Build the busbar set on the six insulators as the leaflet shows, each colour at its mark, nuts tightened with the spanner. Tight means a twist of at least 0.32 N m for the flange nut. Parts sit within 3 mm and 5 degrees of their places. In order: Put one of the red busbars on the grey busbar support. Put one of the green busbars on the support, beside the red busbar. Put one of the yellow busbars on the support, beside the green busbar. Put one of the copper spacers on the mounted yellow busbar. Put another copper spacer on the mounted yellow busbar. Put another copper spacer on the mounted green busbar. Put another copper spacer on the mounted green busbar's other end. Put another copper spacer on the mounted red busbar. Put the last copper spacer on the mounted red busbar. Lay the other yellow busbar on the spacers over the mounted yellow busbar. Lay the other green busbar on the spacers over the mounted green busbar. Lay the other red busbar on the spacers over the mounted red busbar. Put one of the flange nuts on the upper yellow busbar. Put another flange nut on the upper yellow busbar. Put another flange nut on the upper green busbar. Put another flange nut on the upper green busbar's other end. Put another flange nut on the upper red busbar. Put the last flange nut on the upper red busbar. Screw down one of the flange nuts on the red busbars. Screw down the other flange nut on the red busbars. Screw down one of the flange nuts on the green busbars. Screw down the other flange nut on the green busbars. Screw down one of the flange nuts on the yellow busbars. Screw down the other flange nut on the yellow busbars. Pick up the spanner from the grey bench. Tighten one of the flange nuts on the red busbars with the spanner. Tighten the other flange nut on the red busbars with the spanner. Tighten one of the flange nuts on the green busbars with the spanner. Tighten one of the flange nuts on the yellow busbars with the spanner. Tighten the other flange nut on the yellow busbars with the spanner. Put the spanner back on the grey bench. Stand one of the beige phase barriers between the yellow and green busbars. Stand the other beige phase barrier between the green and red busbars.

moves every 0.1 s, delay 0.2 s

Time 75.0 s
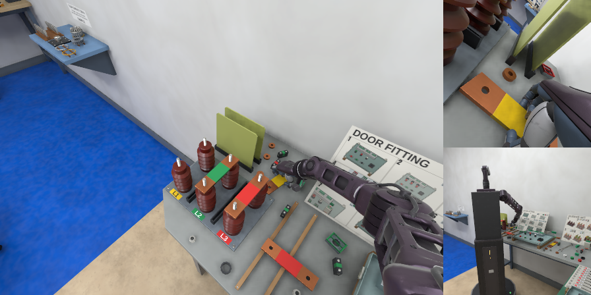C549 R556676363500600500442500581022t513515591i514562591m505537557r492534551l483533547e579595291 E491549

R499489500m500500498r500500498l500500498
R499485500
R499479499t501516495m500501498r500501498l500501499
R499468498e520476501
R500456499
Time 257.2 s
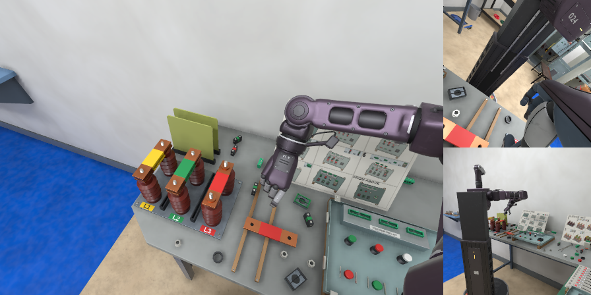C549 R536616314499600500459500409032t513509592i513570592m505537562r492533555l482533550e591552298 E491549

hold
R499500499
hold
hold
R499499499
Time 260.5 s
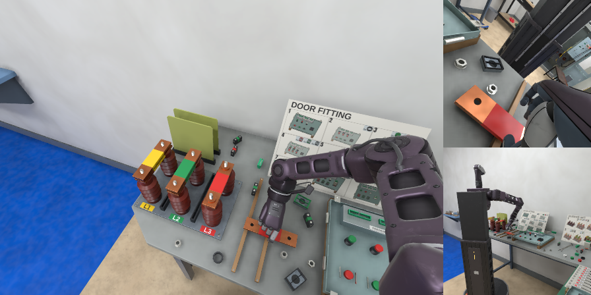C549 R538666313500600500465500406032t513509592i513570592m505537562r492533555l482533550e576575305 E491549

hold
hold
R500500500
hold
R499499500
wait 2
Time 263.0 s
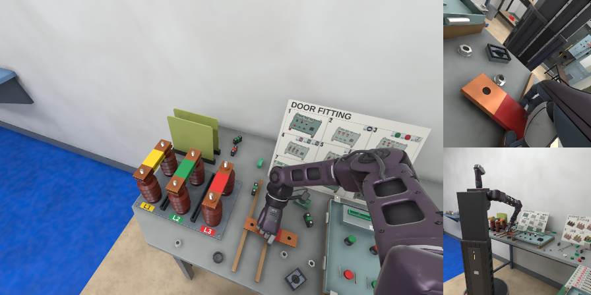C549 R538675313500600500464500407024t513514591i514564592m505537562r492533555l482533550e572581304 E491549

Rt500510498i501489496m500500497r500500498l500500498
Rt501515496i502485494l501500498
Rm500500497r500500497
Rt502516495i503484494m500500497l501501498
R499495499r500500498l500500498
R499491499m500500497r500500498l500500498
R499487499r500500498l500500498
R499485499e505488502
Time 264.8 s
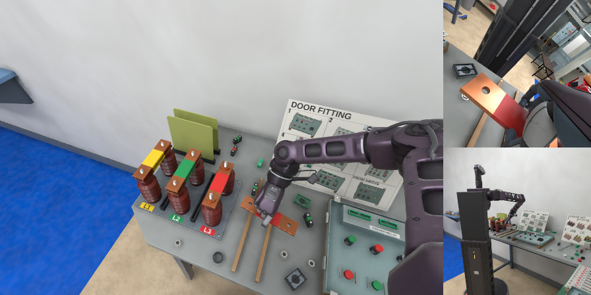C549 R531649317500600500442500418022t514515591i514563592m505538552r491535548l482535543e581564304 E491549

R480483511500520500500e499491502
R479482512500521500500e498489503
R479482512500521500500e498489503
R480483511501521500500e501489501
R480483511501521501500e499489502
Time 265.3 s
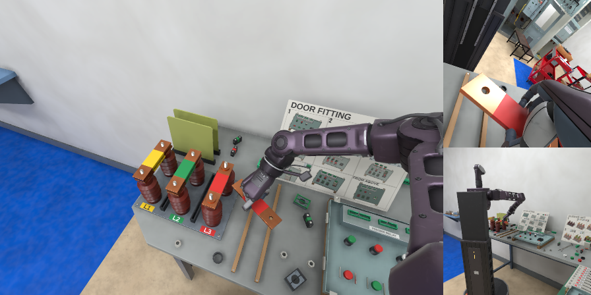C549 R520640324500600500415500448022t514515591i514563592m505538552r491536547l482535543e581560305 E491549

R480483511500521501500
R479482511500520500500
R480483511500520500500
R480483511500520500500e494486504
R480483511500521500500e495488503
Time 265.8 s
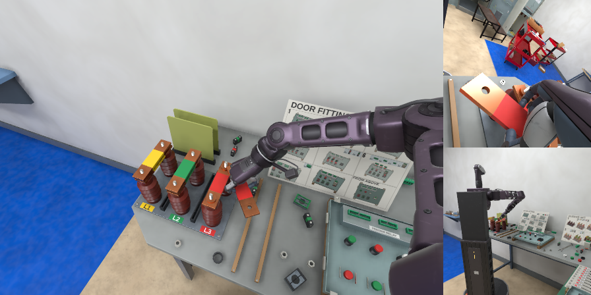C549 R512633330500600500403500477022t514515591i514563592m505538552r491536547l482535543e579553307 E491549

R480482511501521500500e493488504
R480482511501521500500e490486505
R479482511500521500500e487482506
R480483510500520500500e485482506
R483484509500517500500e487487505
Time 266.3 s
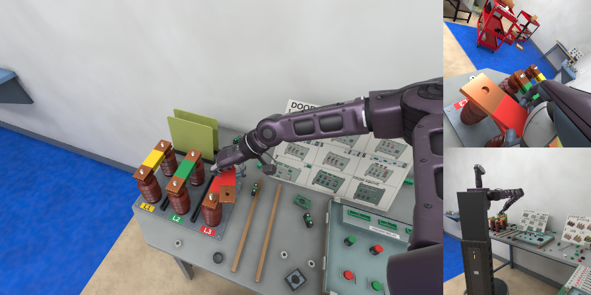C549 R501625337500600500401500517022t514515591i514563592m505538552r491536547l482535543e574546309 E491549

R486488506500514500500e493495503
R492492503500509500500
hold
hold
hold
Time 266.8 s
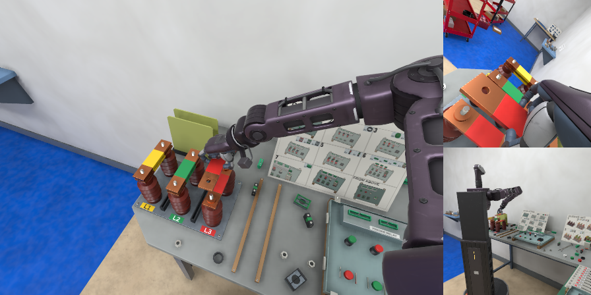C549 R496621340500600500406500535022t514515591i514563592m505538552r491536547l482535543e571543311 E491549

hold
hold
R499499497
hold
hold
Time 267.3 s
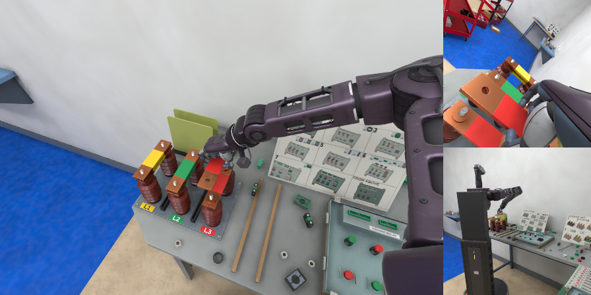C549 R496621340500600500407500536022t514515591i514563592m505538552r491536547l482535543e571543311 E491549

hold
Rt500516496i502484494l501498502
hold
hold
Rt501516495l501498502
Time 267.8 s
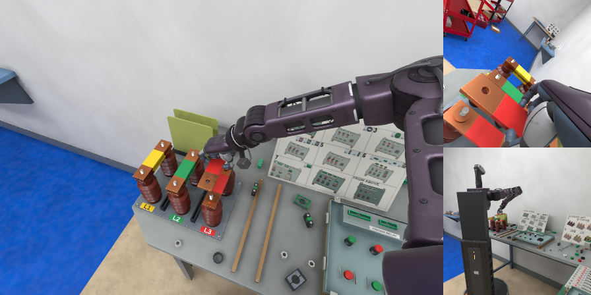C549 R496621339500600500407500536022t513515591i514562592m505538552r491536547l482533544e571543311 E491549

hold
Rt502516495
hold
hold
hold
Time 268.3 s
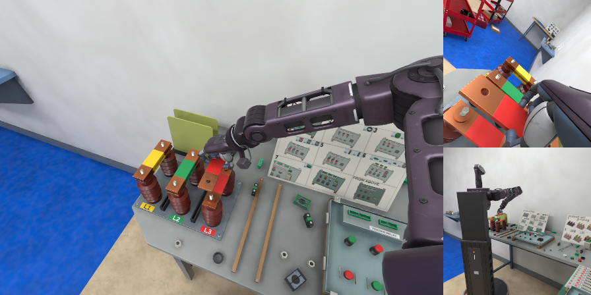C549 R496621339500600500407500536022t514515592i514562592m505538552r491536547l483532545e571543311 E491549

Re503506499
Re509517497
Re514529495
hold
hold
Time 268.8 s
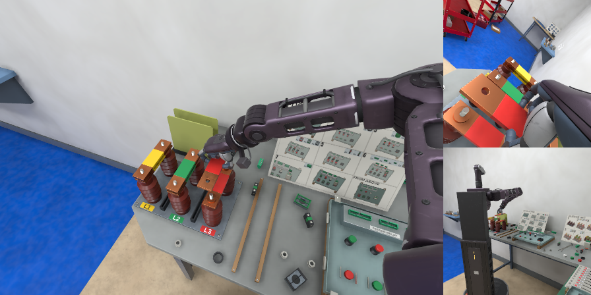C549 R496620339500600500407500536022t514515592i514562592m505538552r491536547l483532545e574549310 E491549

hold
hold
hold
hold
hold
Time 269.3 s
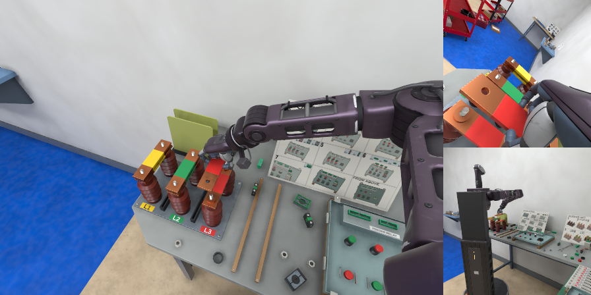C549 R496621339500600500407500536022t514515592i514562592m505538552r491536547l483532545e575551309 E491549

hold
R501508497499500500500
R502519496
R503525495498499500500
R503522496
R502518496
R501513497500500500500
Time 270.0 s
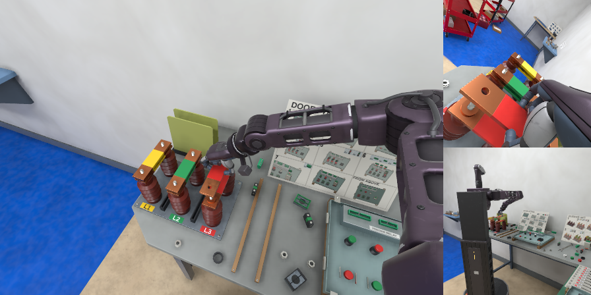C549 R497630338500600498406501535022t514515592i514562592m505538552r491536547l483532545e574556309 E491549

R499506498
R499501499
hold
hold
hold
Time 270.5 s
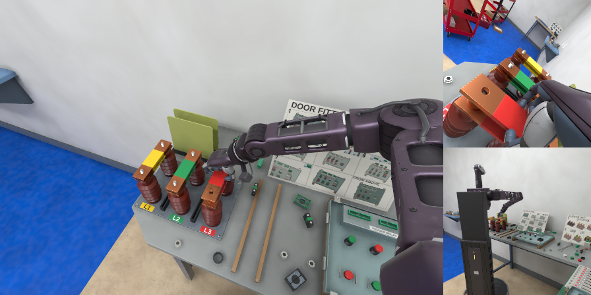C549 R497634338500600498406501535022t514515592i514562592m505538552r491536547l483532545e574559309 E491549

hold
hold
R499497499
hold
hold
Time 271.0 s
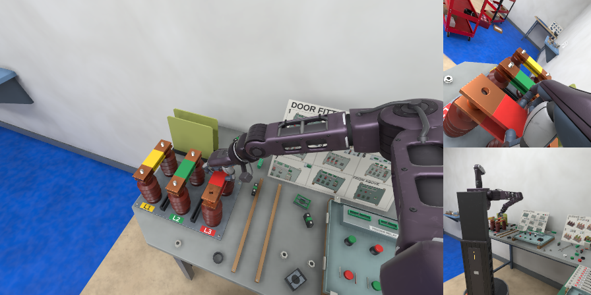C549 R498634338500600498406501535022t514515592i514562592m505538552r491536547l483532545e574559309 E491549

hold
R499499498
R499500498
R499501498
R499501498
R499502498
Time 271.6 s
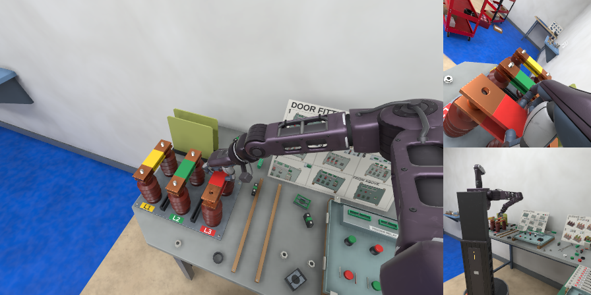C549 R497634338500600497406501535022t514515592i514562592m505538552r491536547l483532545e574559309 E491549

R499502499
hold
hold
hold
R499497498
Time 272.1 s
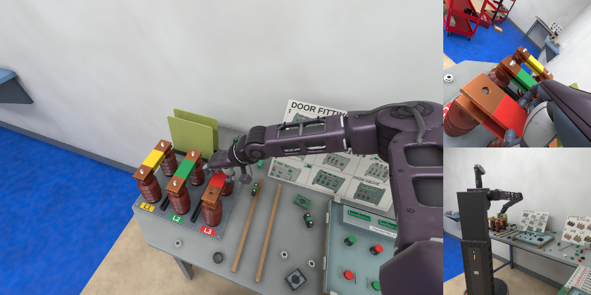C549 R497636338500600498406501535022t514515592i514562592m505538552r491536547l483532545e574560310 E491549

R499496498
hold
R499498499
R499500499
hold
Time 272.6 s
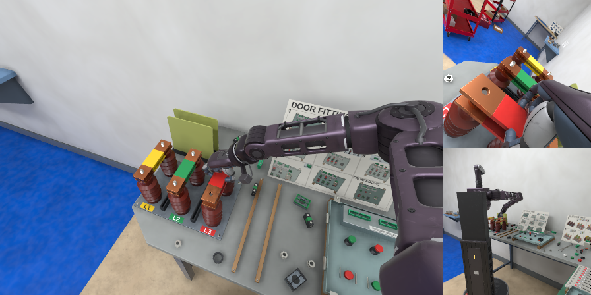C549 R497635338500600498406501535022t514515592i514562592m505538552r491536547l483532545e574560310 E491549

hold
hold
R499502498
R499506498
R500508498
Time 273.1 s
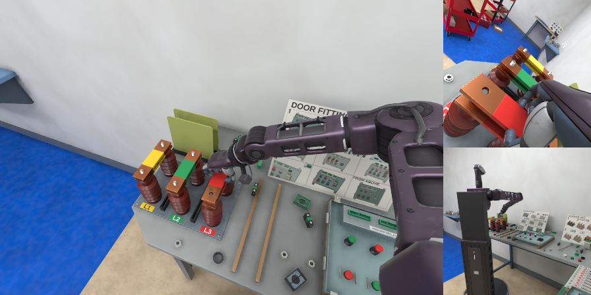C549 R497636338500600498406501535022t514515592i514562592m505538552r491536547l483532545e573560310 E491549

R500507499
hold
R499501498
R499499498
hold
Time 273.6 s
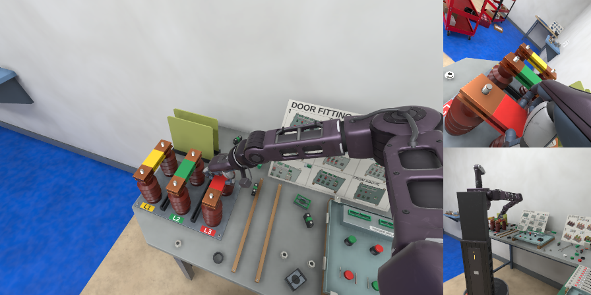C549 R498639338500600498406501535022t514515592i514562592m505538552r491536547l483532545e573562310 E491549

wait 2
R499500499t500508498i501492497
Rt501500500i500499500
Rt500498500i500502500
Rt499496500i500504500
Rt499493501i499508501m500499502r500500501l500500501
Rt499493501m500499506r500497503
Rt499497500i499504500m500499507r500498505l500501503
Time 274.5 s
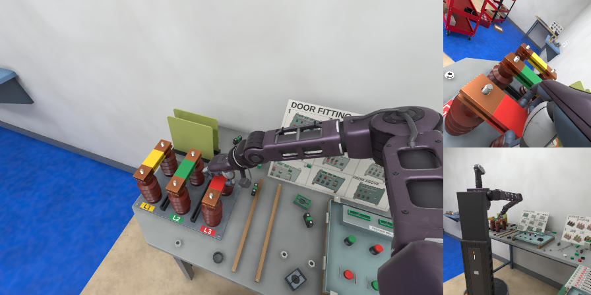C549 R497639338500600498406501535028t514512592i514566592m505538553r491536547l483532546e573563310 E491549

Rm500500506r500499503
R499494498t500501500m500500504r500500502e502493500
R499485498t500501500r500500502l500500501
R499473499501499500500i500499500l500500501
R500465499m500500501r500500502
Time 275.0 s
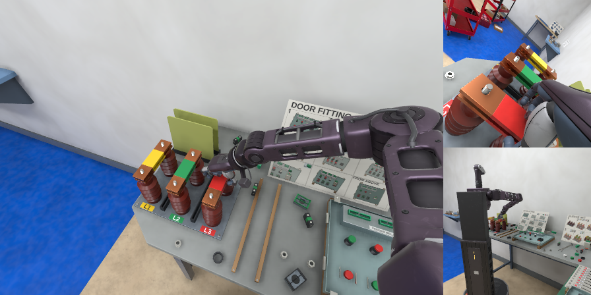C549 R497638338500600498406501535034t513507592i512571592m505536561r492534552l482532549e573560310 E491549

R500462499502500500500r500500502l500501501
R499466498
R499476499r500500502
R499488499r500500501
hold
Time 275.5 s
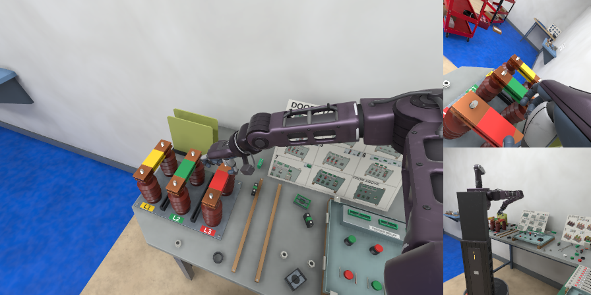C549 R498622338500600500406500535033t513508592i512570593m505536562r492534555l482533550e577552309 E491549

hold
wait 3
R498500499
hold
hold
hold
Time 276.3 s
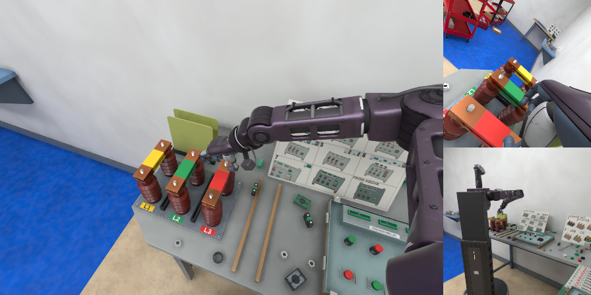C549 R497621338500600500406500534033t513508592i512570593m505536562r492534555l482533550e577552309 E491549

B500501499
B495508493
B488520481
B480534469
B476544460
B473548457
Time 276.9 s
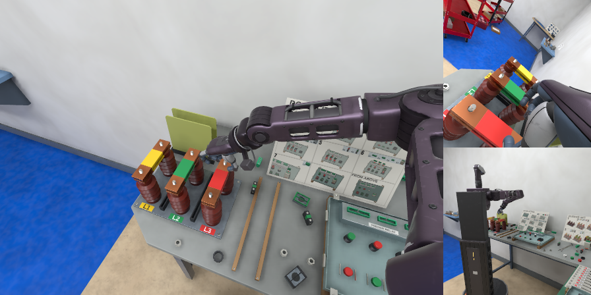C549 R496621337499600499406500534033t513508592i512570593m505536562r492534555l482533550e574552304 E491549

B475546459
B480537467
R503501503500500500500 B487523479
hold
hold
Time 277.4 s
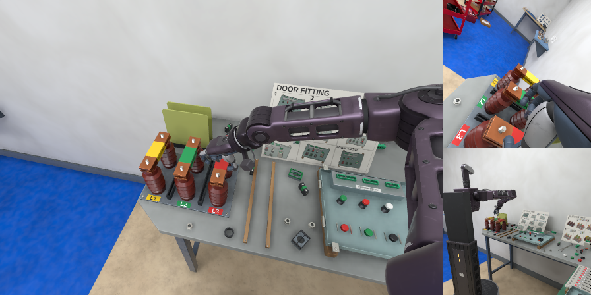C548 R498620339500600500406500534033t513508592i512570593m505536562r492534555l482533550e578552309 E491549

hold
hold
hold
hold
hold
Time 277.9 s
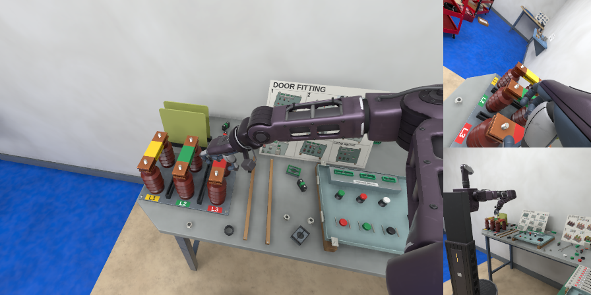C549 R497621338500600500406500534033t513508592i512570593m505536562r492534555l482533550e576552308 E491549

hold
hold
hold
hold
R498499498
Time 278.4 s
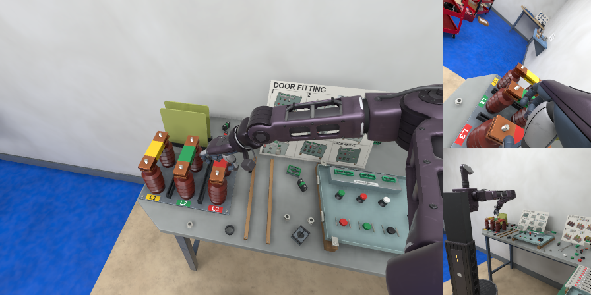C549 R498621338500600500406500534033t513508592i512570593m505536562r492534555l482533550e577552308 E491549

hold
hold
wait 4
R492511493500503500500t500505498i501490499
R484522487500506500500
R476533481500509500500t501504499i501498499
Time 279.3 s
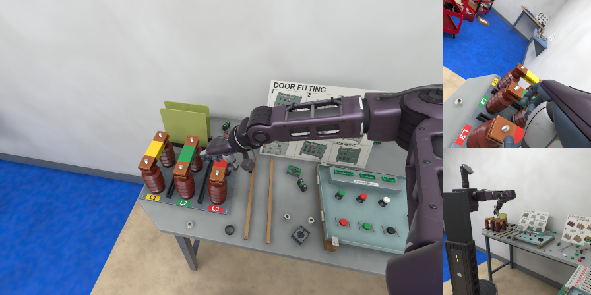C549 R497621338500600500406500535032t513508592i513570593m505536562r492534555l482533550e576552309 E491549

R472537479500511500500t501505500i500498500
R471540478500512500500
R471540477501512500500
R471540477501512500500t500502500
R473540479501511500500t500499499i500498499
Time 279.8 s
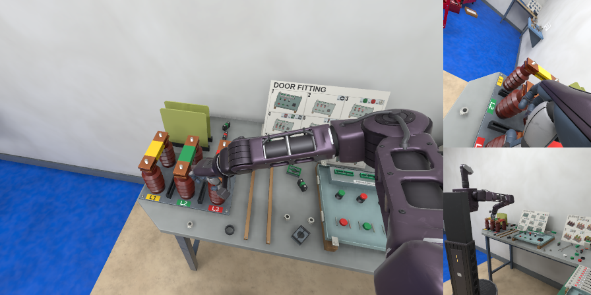C549 R485638329500600499413501550021t513516591i514561592m505536562r492534555l482533550e567572310 E491549

R479538483500509500500t500502499i501496498m500500499r500500499l501500499
R485535488500506500500t500501500i500501500m500501500r500501500l501500500
R491533492m500500501r500500501e487523491
R495532495501502501500m500500501r500500501e490519491
R498529498501501500500e493516492
